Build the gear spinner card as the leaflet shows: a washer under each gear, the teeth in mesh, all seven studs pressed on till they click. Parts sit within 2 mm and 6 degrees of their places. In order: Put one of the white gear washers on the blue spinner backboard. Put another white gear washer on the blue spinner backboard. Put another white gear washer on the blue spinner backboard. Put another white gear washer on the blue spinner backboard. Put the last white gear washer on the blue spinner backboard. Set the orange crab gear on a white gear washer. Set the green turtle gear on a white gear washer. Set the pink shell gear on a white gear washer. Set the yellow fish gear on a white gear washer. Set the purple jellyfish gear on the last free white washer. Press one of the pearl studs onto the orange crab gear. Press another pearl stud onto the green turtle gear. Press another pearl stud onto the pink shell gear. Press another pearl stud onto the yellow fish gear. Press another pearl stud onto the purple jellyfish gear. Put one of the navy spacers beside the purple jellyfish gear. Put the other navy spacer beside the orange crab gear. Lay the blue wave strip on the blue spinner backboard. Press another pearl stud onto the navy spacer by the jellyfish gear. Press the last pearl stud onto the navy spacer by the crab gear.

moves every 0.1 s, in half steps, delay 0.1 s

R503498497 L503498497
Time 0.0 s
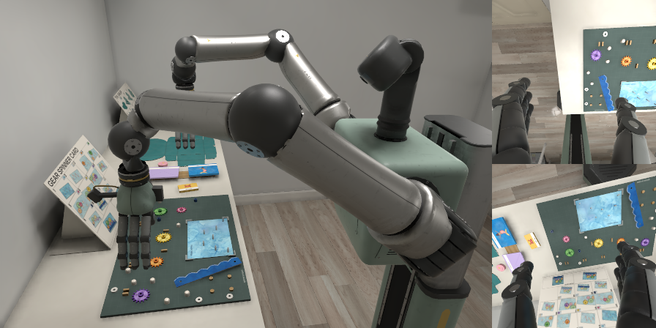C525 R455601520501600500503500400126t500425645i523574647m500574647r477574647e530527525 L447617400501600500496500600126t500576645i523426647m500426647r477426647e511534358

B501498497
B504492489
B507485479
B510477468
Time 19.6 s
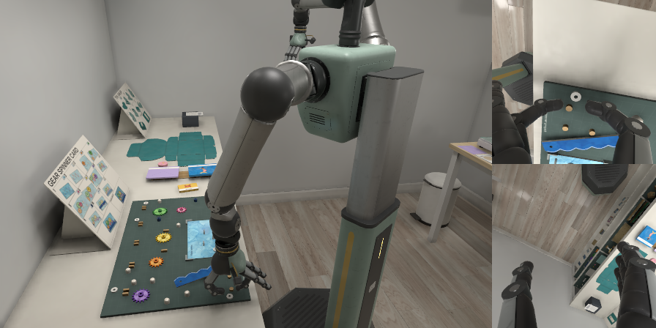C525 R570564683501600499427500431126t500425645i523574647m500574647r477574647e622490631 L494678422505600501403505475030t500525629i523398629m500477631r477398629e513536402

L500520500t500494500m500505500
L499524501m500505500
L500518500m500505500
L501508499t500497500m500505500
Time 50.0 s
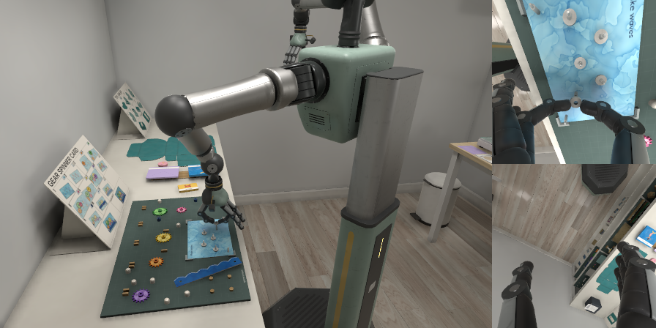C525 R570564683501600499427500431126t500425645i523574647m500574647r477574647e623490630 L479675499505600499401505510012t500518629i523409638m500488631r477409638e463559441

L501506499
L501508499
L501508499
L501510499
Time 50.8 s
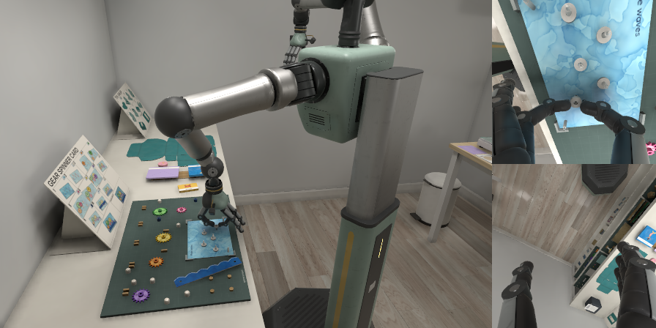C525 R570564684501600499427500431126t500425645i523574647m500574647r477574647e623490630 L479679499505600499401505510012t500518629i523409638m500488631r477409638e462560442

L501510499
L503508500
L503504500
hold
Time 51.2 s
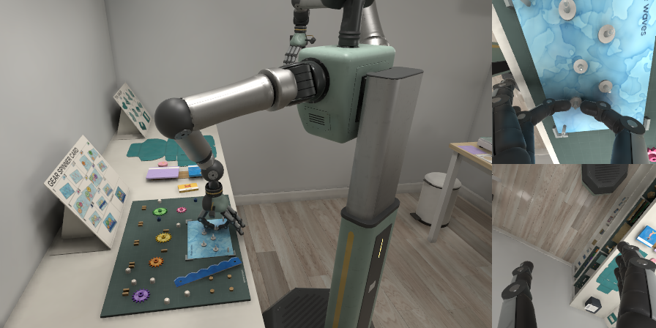C525 R570564684501600499427500431126t500425645i523574647m500574647r477574647e623490630 L479682499505600499401505510012t500518629i523409638m500488631r477409638e461561443

hold
L501500499
Lt500499500m500501500
L501500499t500501500m500499500
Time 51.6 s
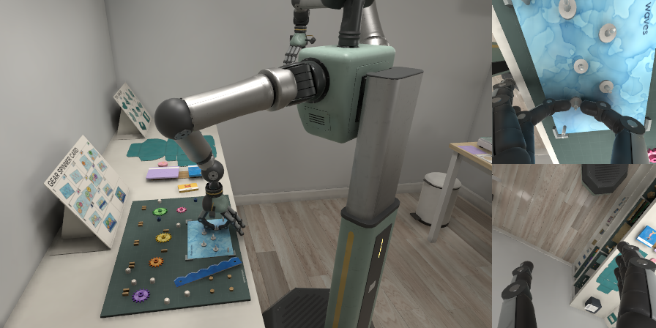C525 R570564684501600499427500431126t500425645i523574647m500574647r477574647e623490630 L479682499505600499401505510012t500518629i523409638m500488631r477409638e461561443

L501498499
L501486499500498500500t500502500m500499500
L497470494500494500500t500503500i500497498m500495500r500497498
L479462479500484500500t500505500i500493495m500492500r500493495
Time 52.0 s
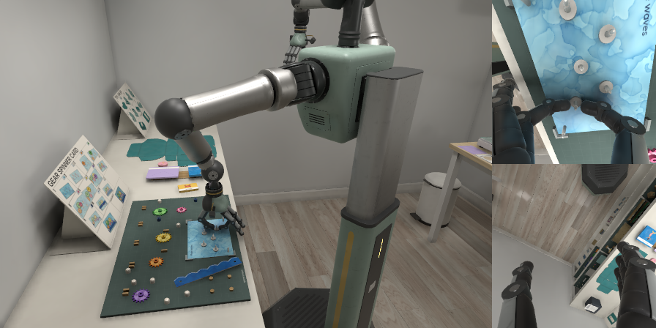C525 R570564684501600499427500431126t500425645i523574647m500574647r477574647e623490630 L479681499505600499401505510014t500519629i523409638m500488631r477409638e462561443

L461462459500474500500i500491494m500492500r500491493
L447474445500466500500t500502500i500492494m500495500r500492494
L436488437500464500500i500495496r500495495
L432498433500464500500i500498498r500497497
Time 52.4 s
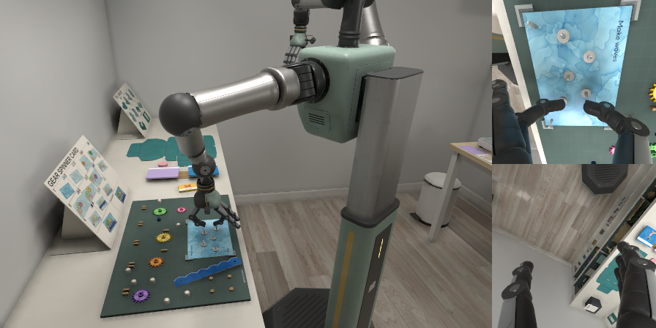C525 R570564683501600499427500431126t500425645i523574647m500574647r477574647e623490631 L469674489505600500401505488026t500523629i523400631m500479631r477400631e470554430

L432500433500464500500i500497497
L432498433500464500500
L432498433500462500500i500496497
L434498433500462500500
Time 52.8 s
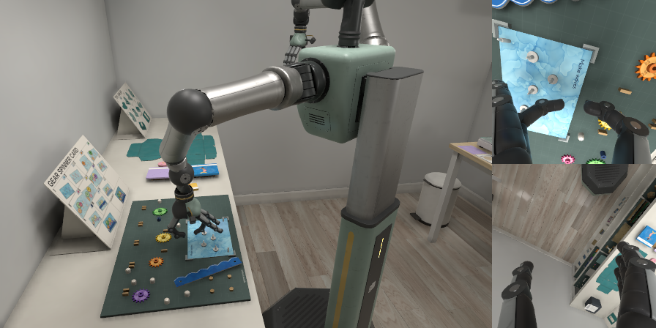C525 R570564683501600499427500431126t500425645i523574647m500574647r477574647e623490631 L456674477506600502407506465026t500523629i523400632m500479631r477398630e474551425

L434500433500464500500i500498498
L436502437499466501500
L443506444500470503500e500506503
L459512459501476501500e497508506
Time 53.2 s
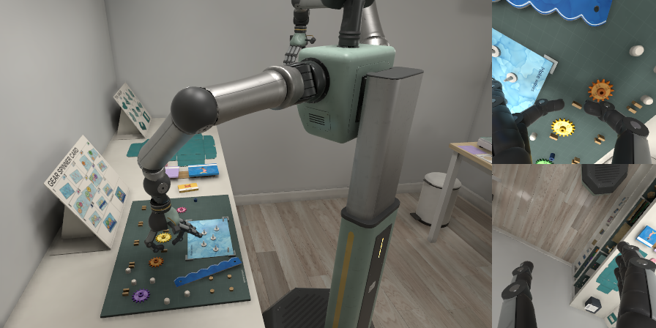C525 R570564683501600499427500431126t500425645i523574647m500574647r477574647e623490631 L439674461505600504421506438026t500523629i523397629m500479631r477398629e476550422

L474514472500484500500e493510510
L491508489499492501500
hold
hold
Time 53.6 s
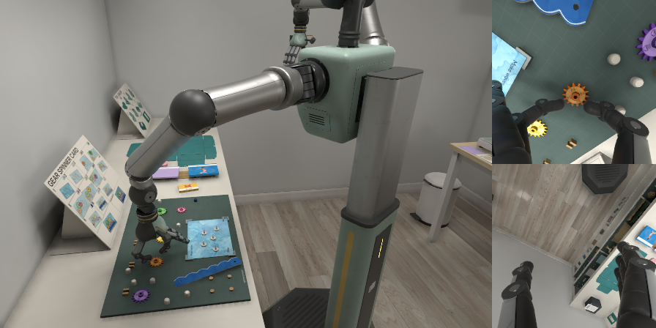C525 R569564683501600499427500431126t500425645i523574647m500574647r477574647e623490631 L434677456504600504428506430026t500523629i523397629m500479631r477398629e476551423

L503496500
L501498499t500498500m500502500
L500508500t500495500m500505500
L501518501m500505500
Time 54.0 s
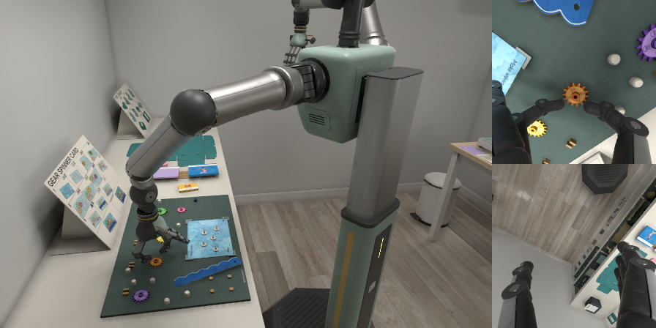C525 R570564683501600499427500431126t500425645i523574647m500574647r477574647e623490631 L434677456504600504428506430025t500522629i523397629m500480631r477398629e475552424

L501520501t500496500m500505500
L503516500t500497500m500505500
L503508500t500497500m500505500
L503502500t500496500m500505500
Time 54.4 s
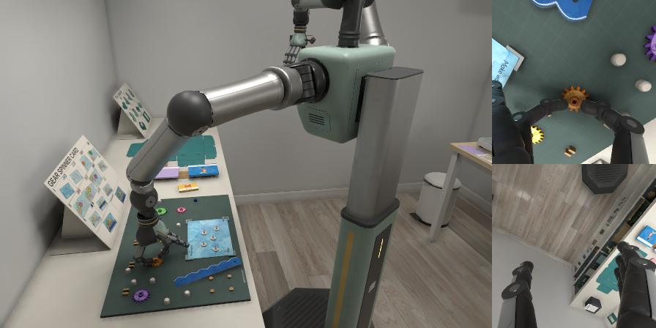C525 R569564683501600499427500431126t500425645i523574647m500574647r477574647e623490631 L434681456504600504428506431014t500518629i523397629m500486631r477398629e473553426

Lm500505500
Lt500496500m500505500
Lt500499498i500501501m500503498
Lt500498497i500505505m500505496r500503503
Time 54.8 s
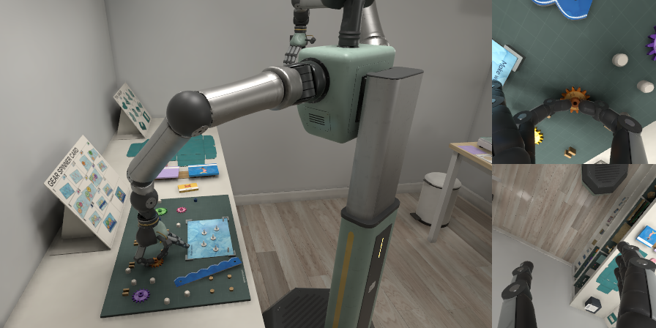C525 R570564683501600499427500431126t500425645i523574647m500574647r477574647e623490631 L434681456504600504428506431009t500515630i523397629m500489632r477398629e473553426

L503498500i500506505r500505505
L503486500500502500500t500496498i500506505m500506497r500506505
L506472500500504500500i500506505r500506505
L521462507500508500500i500506505r500506505
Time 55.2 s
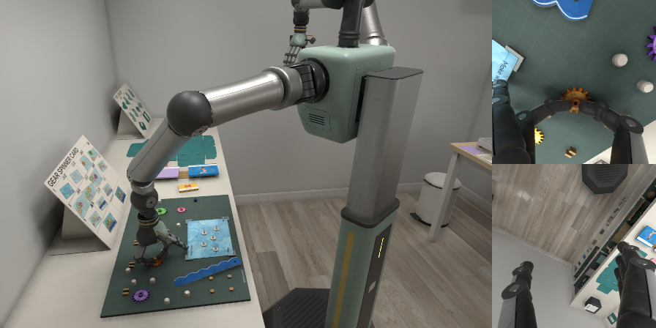C525 R569564683501600499427500431126t500425645i523574647m500574647r477574647e623490631 L434680456504600504428506431008t500516629i523403634m500490630r477403634e475552424

L543458514500512500500i500506504r500507505
L568466522500518500500i500503502r500505503
L585482528500520500500
L594492530501522499500i500503502r500503502
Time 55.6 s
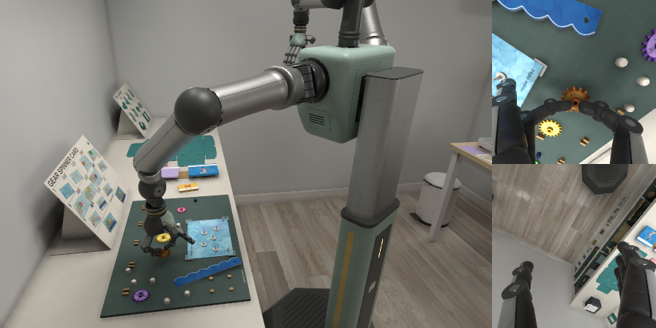C525 R570564683501600499427500431126t500425645i523574647m500574647r477574647e623490631 L445672460504600503421506440008t500515629i523410639m500490631r477410639e481548418

L594496530501522499500r500505503e517496483
L598498529500522500500e514500489
L594498530500522500500e508498494
L585500525501520499500
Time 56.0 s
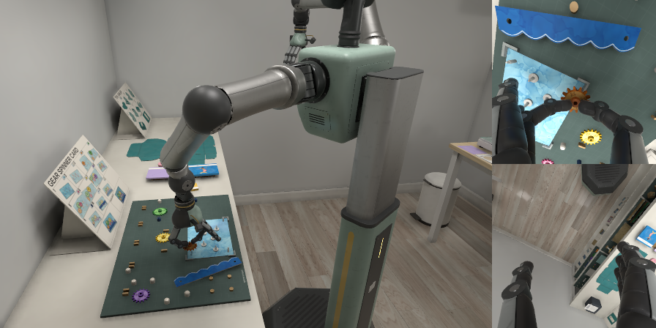C525 R570564683501600499427500431126t500425645i523574647m500574647r477574647e623490631 L463672465505600503413506452008t500515629i523412640m500490631r477414642e484548416

L571502522501516499500r500502501
L555506515501512499500
L534506511500508500500
L518506504
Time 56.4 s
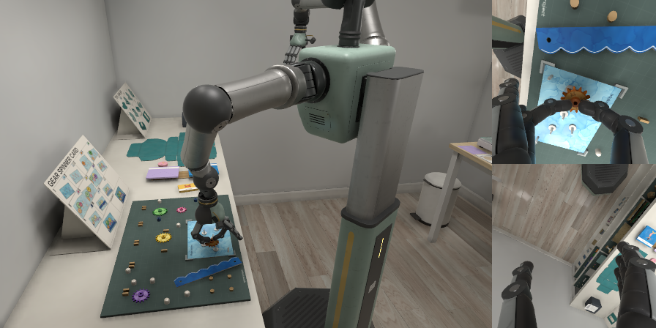C525 R570564684501600499427500431126t500425645i523574647m500574647r477574647e623490631 L479673470506600502407506464008t500515629i523412641m500490631r477416643e483548417

L507504501
L503502500
hold
hold
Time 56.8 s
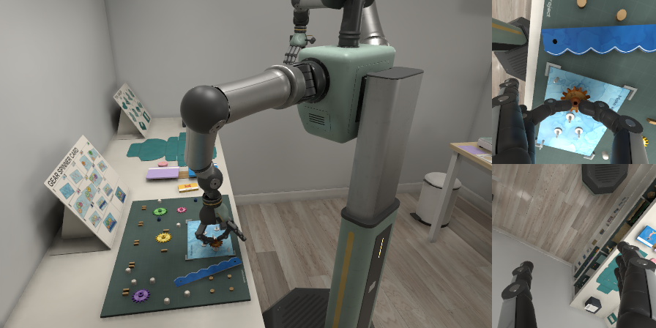C525 R570564683501600499427500431126t500425645i523574647m500574647r477574647e623490631 L480674471506600502407506465008t500515629i523412641m500490631r477417643e482548417

hold
L501502499500492500500
L499506499500486500500
L500508500500490500500
L501510499
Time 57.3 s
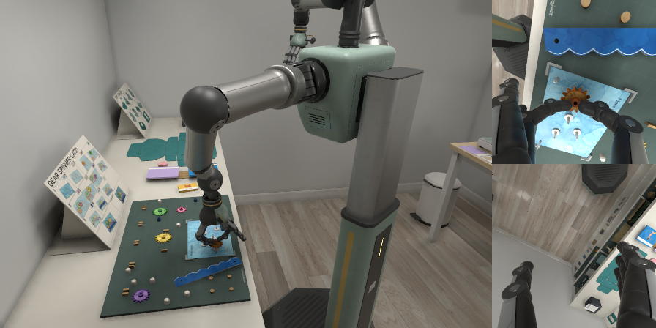C525 R570564683501600499427500431126t500425645i523574647m500574647r477574647e623490631 L480675471506600502409506459008t500515629i523412641m500490631r477417643e482548418

L503510497
L504510499
L503510500
L501510499
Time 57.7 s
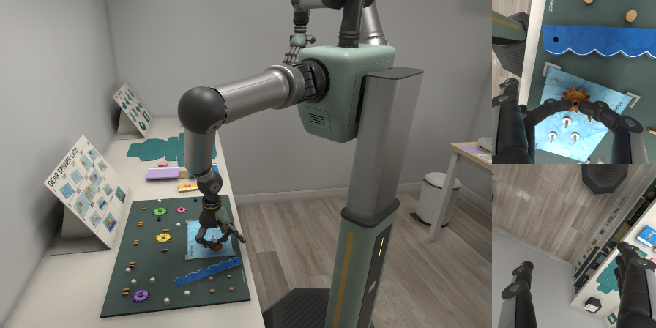C525 R570564683501600499427500431126t500425645i523574647m500574647r477574647e623490631 L480678471506600502409506458008t500515629i523412641m500490631r477417643e480549419

L501508499
L503506500
hold
hold
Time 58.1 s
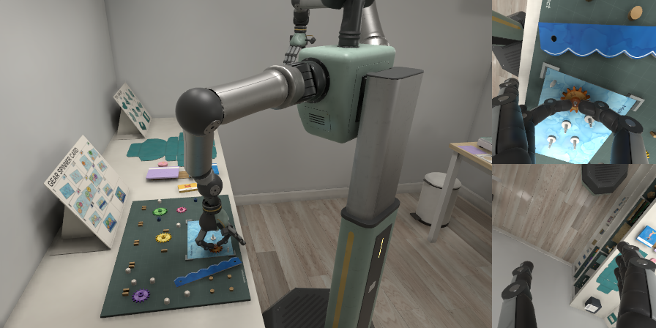C525 R570564683501600499427500431126t500425645i523574647m500574647r477574647e623490631 L480680471506600502409506458008t500515629i523412641m500490631r477417643e479550420

hold
Lt500498499m500504498r500501500
Lt500499500m500501500r500501500
Lt500501500m500499500r500499500
Lr500499500
Lt500502500m500498500
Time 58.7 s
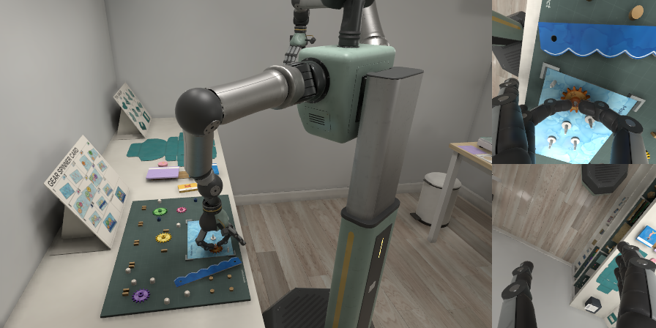C525 R570564683501600499427500431126t500425645i523574647m500574647r477574647e623490631 L480679471506600502409506458008t500515629i523412641m500490631r477417643e479550420

Lt500504500i500494496m500495500r500493495
Lt500507500i500491493m500492500r500488492
Li500491493m500491500r500487491
Li500491493m500494500r500489492
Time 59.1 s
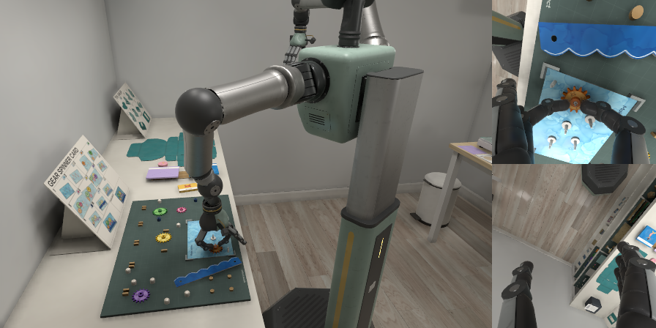C525 R570564683501600499427500431126t500425645i523574647m500574647r477574647e623490631 L480679471506600502409506458019t500520629i523407637m500484631r477408637e479550420

Li500493494r500492494
Lr500495496
Lr500497498
hold
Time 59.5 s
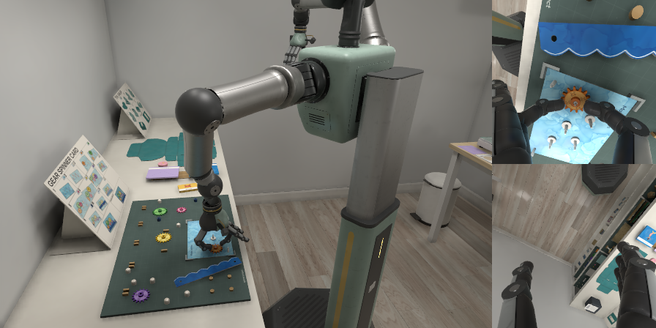C525 R570564683501600499427500431126t500425645i523574647m500574647r477574647e623490631 L480679471506600502409506458026t500523629i523401633m500479631r477399630e479550420

Li500498498
L501494501
L499482501500498500500i500498498r500498498
L489472511500496500500r500498498
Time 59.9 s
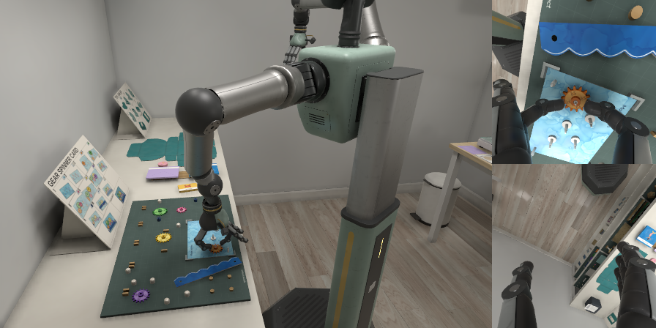C525 R570564683501600499427500431126t500425645i523574647m500574647r477574647e623490631 L480678471506600502410506458027t500523629i523404635m500479631r477399631e480549419

L469472531501492501500
L448478550500488500500
L431488567500486500500i500495496
L421496577500484500500
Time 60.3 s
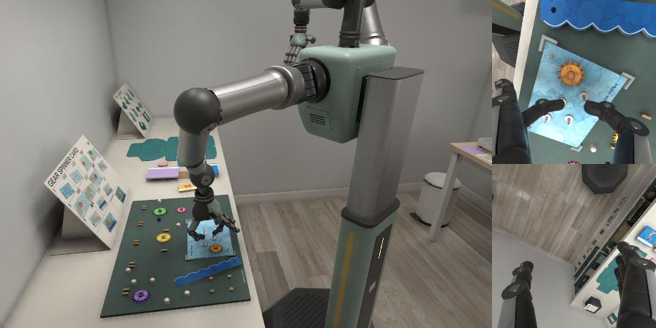C525 R570564683501600499427500431126t500425645i523574647m500574647r477574647e623490631 L469673481505600503413506451027t500523629i523404635m500479631r477399631e475551424

L421500577499484501500
L423498576499486501500i500496496
L424498574500486500500i500497497e450518574
L423498576501484501500i500497497e454512575
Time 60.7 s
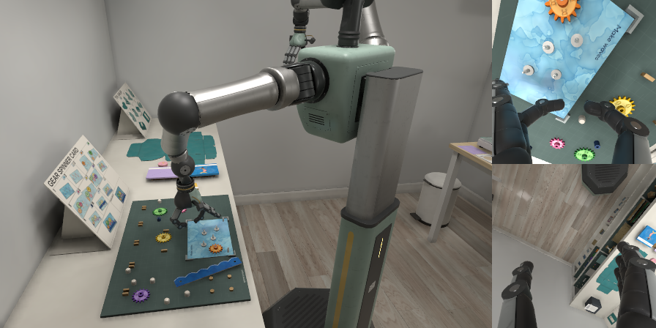C525 R569564684501600499427500431126t500425645i523574647m500574647r477574647e623490631 L452674498505600503420506441027t500523629i523401632m500479631r477399631e464556438

L420498576501484501500e457512581
L421500574500484500500
L421498577499484501500
L426498573499484501500
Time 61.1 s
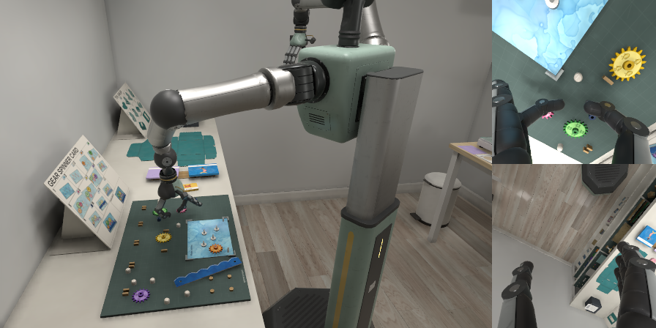C525 R570564684501600499427500431126t500425645i523574647m500574647r477574647e623490631 L434674515505600504428506431027t500523629i523401632m500479631r477399631e455559456

L434502564501486501500
L447508551501490501500
L465512536500492503500
L479512521
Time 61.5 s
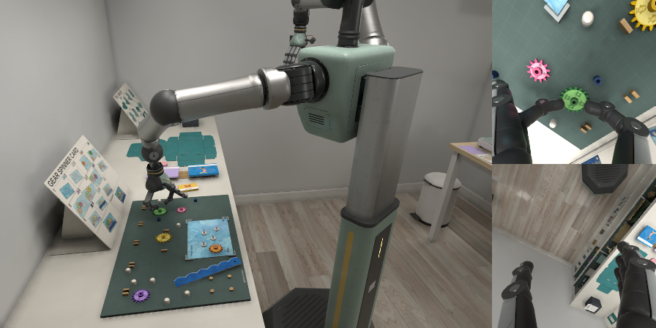C525 R570564684501600499427500431126t500425645i523574647m500574647r477574647e623490630 L422676526504600505434506425027t500523629i523401632m500479631r477399631e452562470

L493506507500498500500
L500500500
hold
hold
